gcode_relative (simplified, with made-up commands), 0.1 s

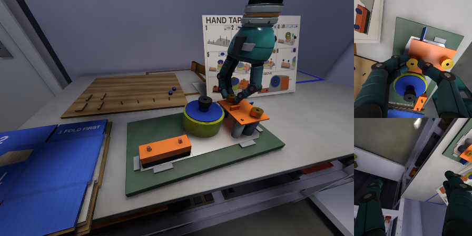R 344 -251 275, 32 -12 -94, 35 94 0, 126, tips 0 -75 146, 12 74 147, -12 74 147. L 506 39 98, 0 0 -100, -56 -83 0, 14, tips 0 17 145, 12 -14 146, -12 -15 146. Base. Head 28 40. Camera 184 39 255, 68 36 -64, 47 -88 0

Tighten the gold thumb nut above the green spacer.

T2 G91 G1 X-0.4 Y-0.2 Z-0.2 A0.0 B0.1 C-12.2 S0.0
